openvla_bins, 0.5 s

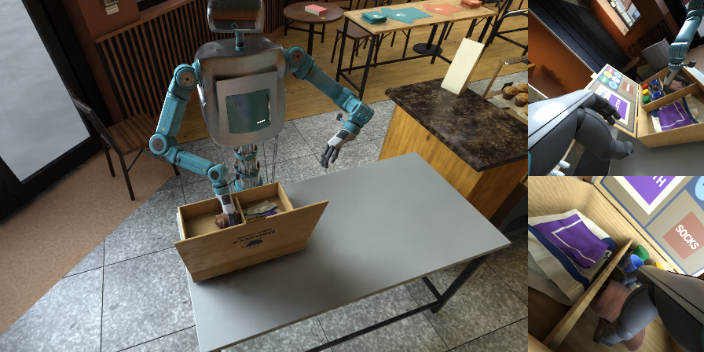R -148 189 1414, 0 68 74, 32 70 -64, 77, tips 15 1 124, 21 93 126, 4 92 125. L 253 -55 1228, -20 83 52, 66 -27 70, 45, tips 15 -17 124, 21 -77 125, 4 -77 125. Base. Camera 1162, -2 -71 -70

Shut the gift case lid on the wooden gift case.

127 122 128 128 128 128 207 128 128 128 128 128 128 128 128 128 128 128 128 128 128 128 120 128 128 128 128 128 128 128 128 128 128 128 128
